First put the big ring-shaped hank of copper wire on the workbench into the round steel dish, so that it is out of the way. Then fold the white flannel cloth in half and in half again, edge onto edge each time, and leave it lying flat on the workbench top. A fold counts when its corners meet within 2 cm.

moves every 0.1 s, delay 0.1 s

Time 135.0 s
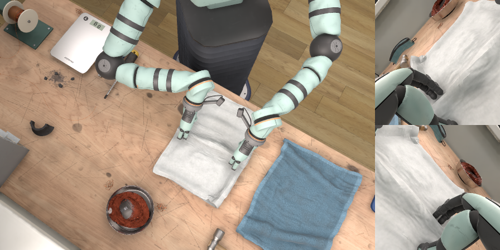C574 R500754319500600499453499412044t513510604i518567606m503566605e438714360 L540755295498600500551501586045t512493604i518437605m503435605e603704369

R501502501t500505500i500494500m500496500 L500502501t500494500i500504500m500504500
Ri500494500m500496500 Lt500494500i500504500m500504501
R500501501t501505500i500494500m500496500 Lt500494500i500504500m500504501
Rt501505500i500494500m500496501 Li500504500m500504500
Rt500505500i500494500m500496501 L501501501t501494500i500505500m500505500
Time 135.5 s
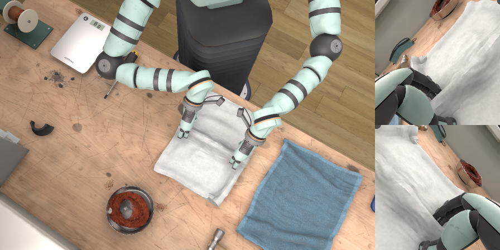C574 R500754319500600499453499412034t512514604i518560606m503560605e438714360 L540755295498600500551501586034t512488604i518443605m503440605e603704369

Rt500505500i500493500m500495500 Li500505500m500505500
Rt500505500i500493500m500495500 Lt500495500i500505500m500504500
Rt500505500i500493499m500495500 L500502501t500495500i500505500m500505500
Rt500505500i500492499m500495500 Lt500495500i500505500m500504500
R501502501501500500500t500506500i500493499m500495500 Lt500494500i500505500m500504500
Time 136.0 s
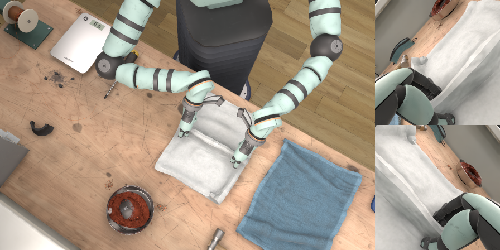C574 R499754319500600499453499412021t512519605i518552606m503553605e438714360 L540755295498600500551501586023t512483604i518449605m503447605e603704369

Rt500506500i500494500m500495500 Lt500494500i500505500m500505500
R500501501t500507500i500495500m500495500 L501501501t500494500i500506500
Rt501507499i500494499m500495500 Lt500493500i500506499m500505500
Rt500508499i500493498m500495500 L500502501t500493500i500506498m500505500
Rt500508499m500495500 Lt500493500i500506498m500505500
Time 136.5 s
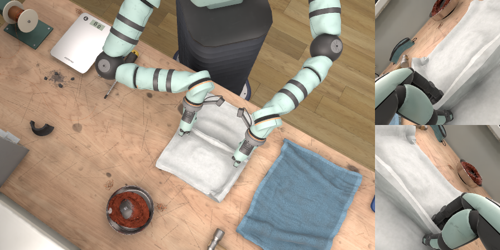C574 R500754319500600500453500412008t512524605i518545606m503546605e438713360 L540754295498600500551501586011t512478605i518456606m503453605e603704369

Rm500494500 Lt501498499m500505500
Ri499498499m501498499 Lm500505500
R501502501t501514496i498492497m501495497 Lm500506499
Rt502521492i498488495m501493496 Lt501488498m500501499
Rt503523491i498486494 Lt502480495i498506497m500502497
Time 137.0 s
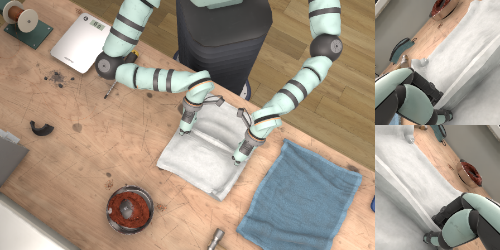C574 R500754319500600500453500412003t512527605i518542605m504542605e438714360 L540754295498600500551501586005t512478605i518461604m503459605e603704369

R500501501 L501501501t503475492i498509495m501504496
Lm501505497
L500502500i499511495
Ri497486494m501492497 L500502501
Rt502523491
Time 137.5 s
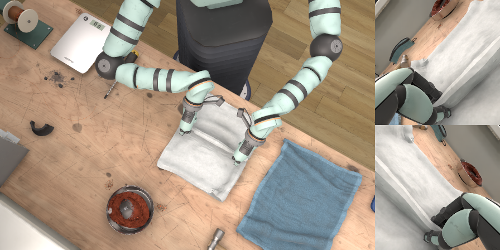C574 R500754319500600500453500412001t512528605i519541605m504542605e438714360 L540754295498600500551501586002t512473604i518460605m504458605e603704369

R501502501m500492496
Lt502478492i497511495m500507497
hold
R500501501
Li497512494m500507497
hold
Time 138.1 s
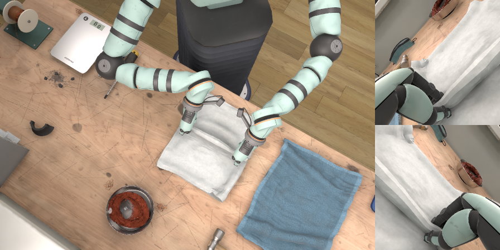C574 R500754319500600500453500412001t512528605i517541605m503541605e438714360 L540754295498600500551501586001t512473605i518460605m503459605e603704369

Lt503477492
Lm501507497
R500502501 L501502501
hold
hold
R500501501
hold
hold
R500502501
hold
hold
R500501501
hold
hold
R500502502
hold
R500501501
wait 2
R500492501 L500491501
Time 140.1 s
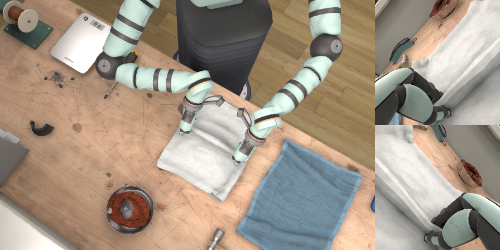C574 R500754319500600500453500412001t512528605i517541605m503541605e438714360 L540754295498600500551501586001t512472605i518460605m504458605e603704369

R501481501 L500480501
R501470501 L501471502m500508496
R501466502 L501466503
R502468502e499474486 L501468503
R501474502e498471486 L501474502
